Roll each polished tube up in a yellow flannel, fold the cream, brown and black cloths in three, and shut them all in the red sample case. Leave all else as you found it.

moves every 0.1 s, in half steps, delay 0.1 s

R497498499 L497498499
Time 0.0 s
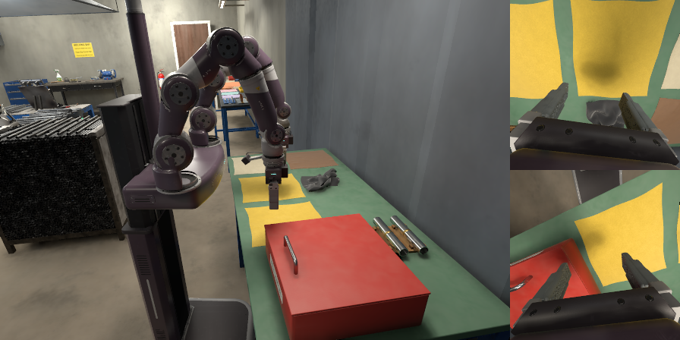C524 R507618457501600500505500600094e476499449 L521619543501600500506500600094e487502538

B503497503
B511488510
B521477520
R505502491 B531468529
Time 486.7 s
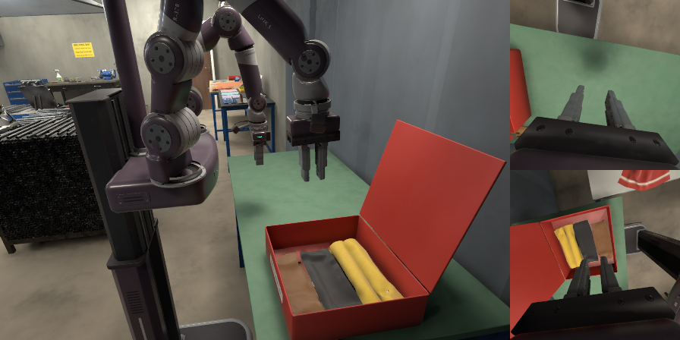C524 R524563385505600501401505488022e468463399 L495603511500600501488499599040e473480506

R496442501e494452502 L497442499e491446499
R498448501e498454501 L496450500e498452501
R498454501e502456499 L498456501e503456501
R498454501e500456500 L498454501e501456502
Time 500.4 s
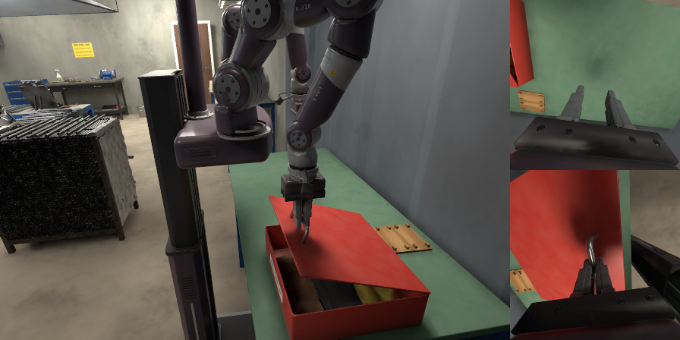C524 R520605399501600500401501485010e539482388 L536582522500600501489499599040e515459518

R481540497
R488522498
hold
hold
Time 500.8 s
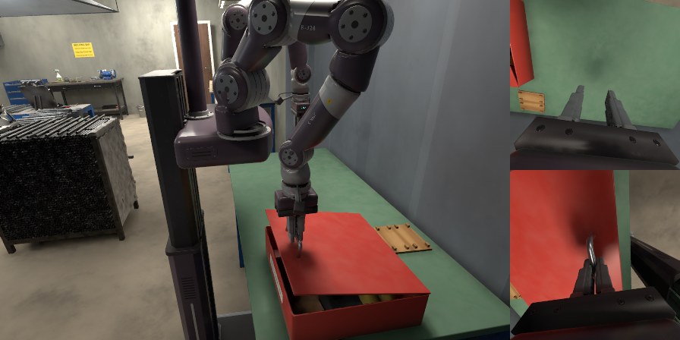C524 R517614398501600500401501485010e541493383 L536582522500600501489499599040e515459518

hold
R493512499
R488528498
R488534498
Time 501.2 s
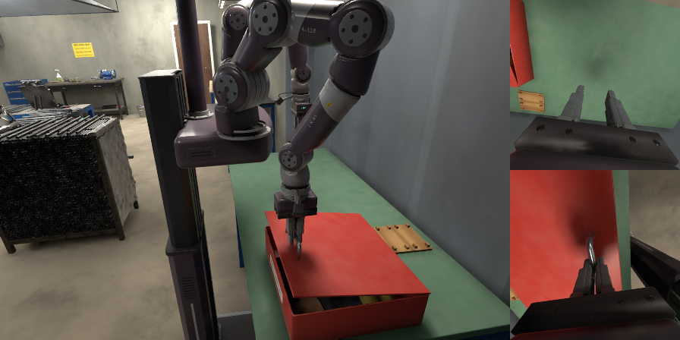C524 R516616398501600500401501485010e541495383 L536582522500600501489499599040e515459518

R490530497
R493526499
R493520499
R496514500
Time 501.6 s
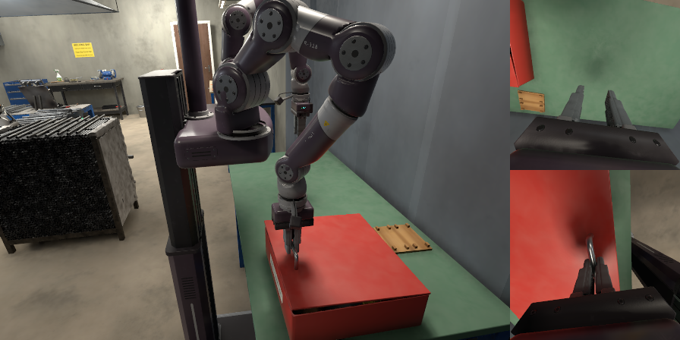C524 R515623398501600500401501485010e541504380 L536582522500600501489499599040e515459518

R496510500
R497506499
R497504499
hold
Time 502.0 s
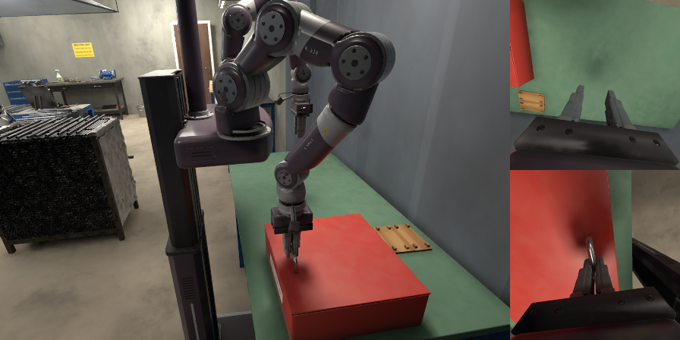C524 R514626398501600500401501485010e541507379 L536582522500600501489499599040e515459518

hold
R497500499500500500530
hold
hold
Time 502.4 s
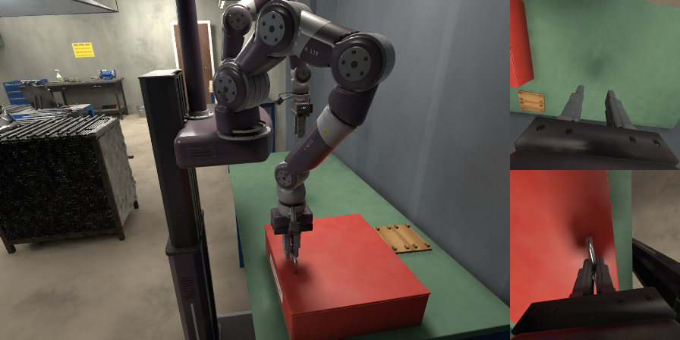C524 R514626398501600500401501485027e541508379 L536582522500600501489499599040e515459518

R498498501
hold
hold
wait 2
R498474501500500500540
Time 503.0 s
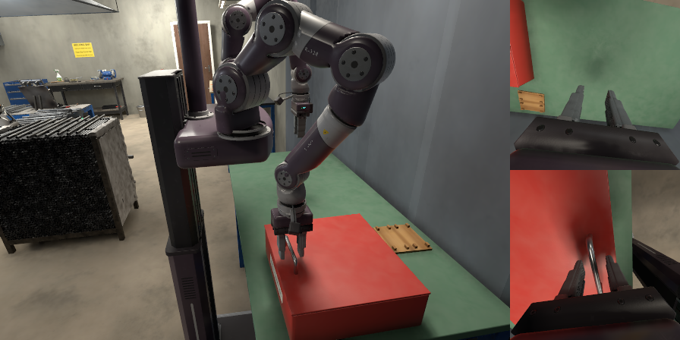C524 R514626398501600500401501485040e541508379 L536582522500600501489499599040e515459518

R498450501
R498440501
R498440501
R508440499
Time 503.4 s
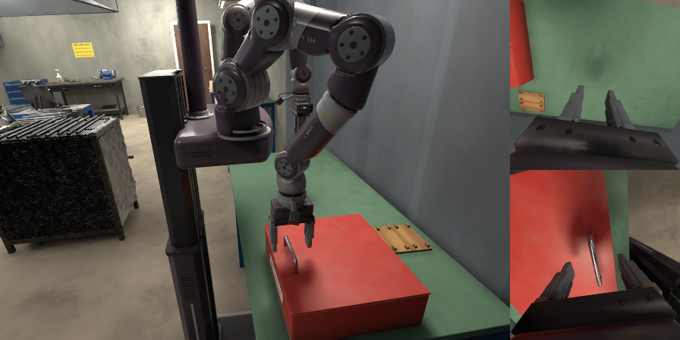C524 R514618398501600500401501485080e540499380 L536582522500600501489499599040e515459518

R517438495
R523438493
R525440492
R526440494e465420536
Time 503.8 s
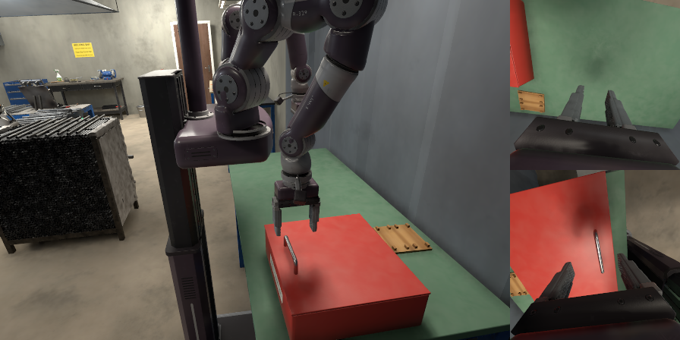C524 R518605397501600500401501485080e536482384 L536582522500600501489499599040e515459518

R523442493e453426538
R512462497e465454525
Re487484510
R500498500
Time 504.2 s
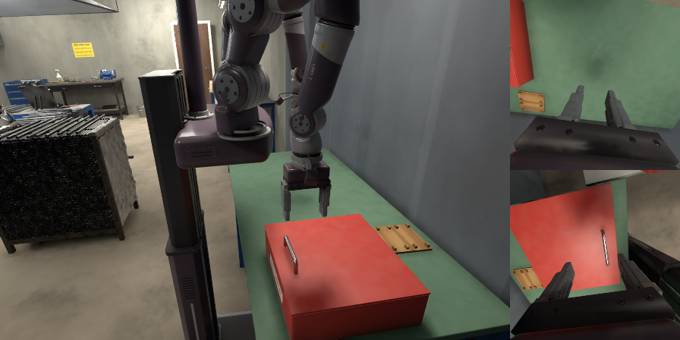C524 R522594395501600500401501485080e529468391 L536582522500600501489499599040e515459518

hold
hold
B492500500
B479500500
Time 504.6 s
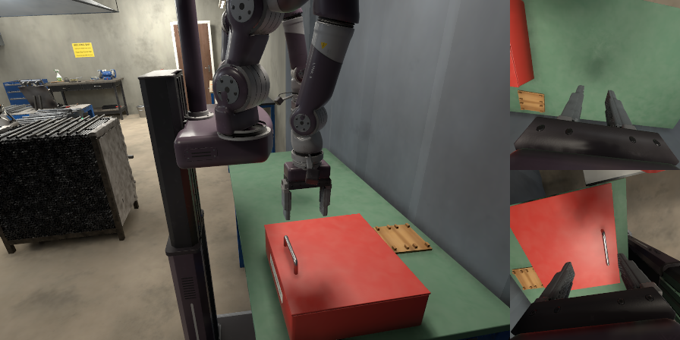C524 R522594395500600500401500485080e529468391 L536582522500600501489499599040e515459518

B465500500
B453500500
B443500499
B438500499
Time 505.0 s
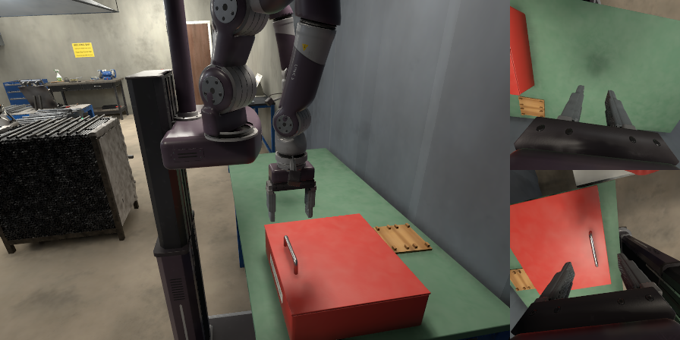C524 R510594394500600500401500485080e515468389 L524583521499600501489499599040e501459516

B438500499
B443500500
B451500500
B461500500
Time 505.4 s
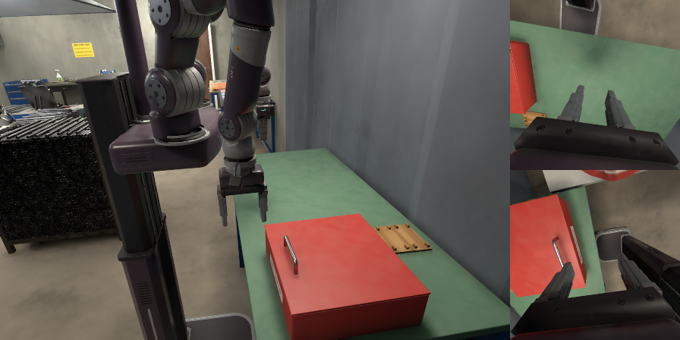C524 R483594391501600500401501486080e491468387 L497582518500600501489499599040e477459513

B475500500
B489500500
hold
hold
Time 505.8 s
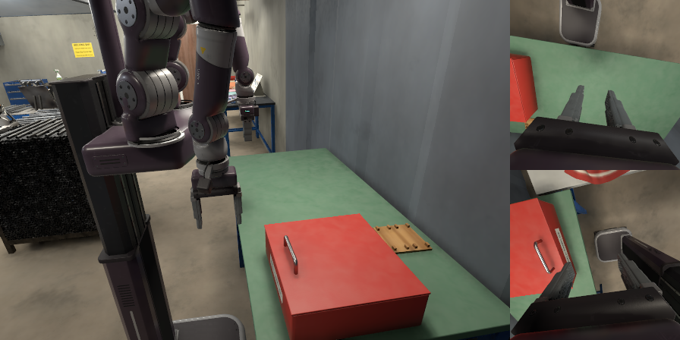C524 R471594389501600500401501486080e479468386 L485582516500600501489499599040e465459512

hold
hold
hold
hold
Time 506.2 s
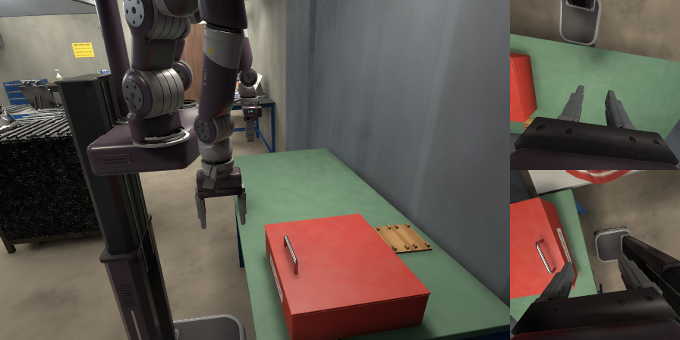C524 R473594390500600500401500486080e479468386 L488583517499600501489499599040e465459512

hold
hold
hold
hold
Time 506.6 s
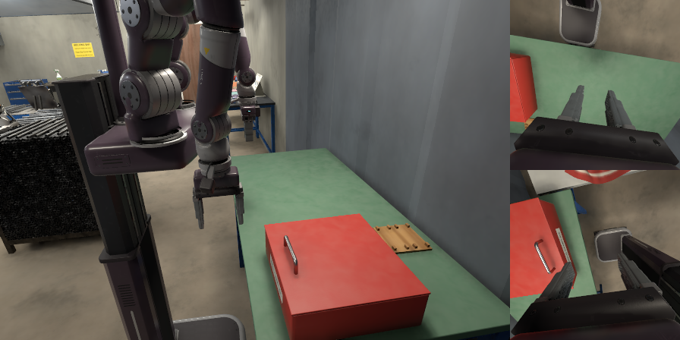C524 R472594389500600500401500486080e479468386 L487582516500600501489499599040e465459512

hold
hold
hold
hold
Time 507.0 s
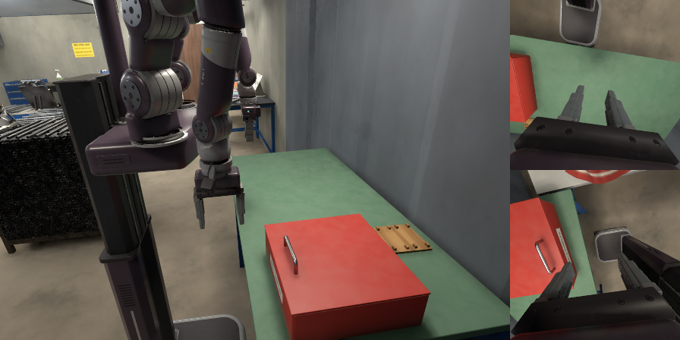C524 R473594390500600500401500486080e479468386 L487582517500600501489499599040e465459512

hold
hold
hold
hold
hold
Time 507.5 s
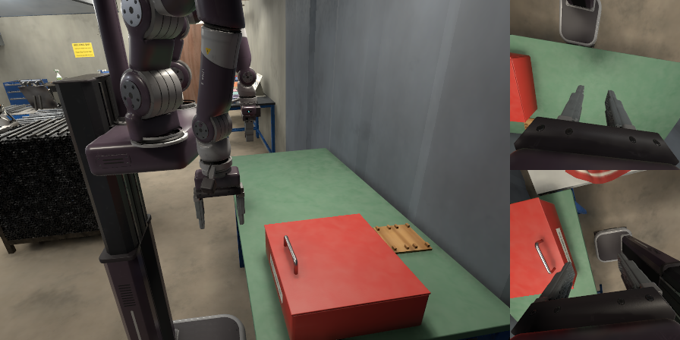C524 R473594390500600500401500486080e479468386 L487582517500600501489499599040e465459512

hold
hold
hold
hold
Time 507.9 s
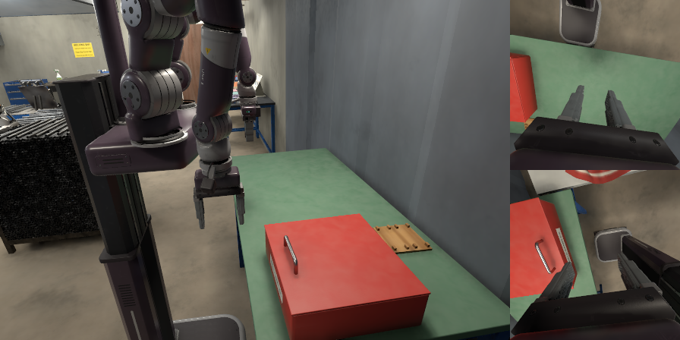C524 R473594390500600500401500486080e479468386 L487582517500600501489499599040e465459512

done
